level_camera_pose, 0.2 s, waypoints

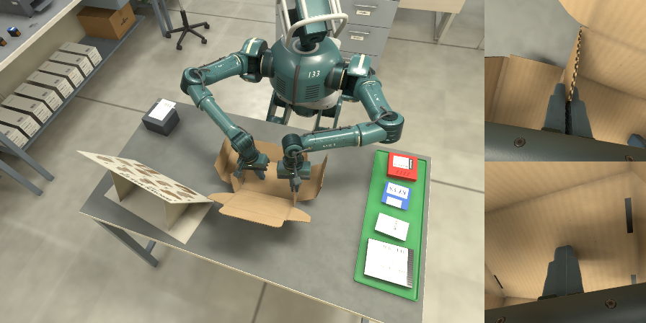R -20 1044 628, 30 95 -10, -90 32 31, 0. L 99 994 540, 7 98 -20, -98 10 16, 3. Base. Camera 1059, -8 83 56, 100 9 0
R495761407530595490410532531000 L525748385507598480402510516003 B500500500

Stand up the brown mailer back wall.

R495765407529595490410531532000 L524750386505598483402508517003
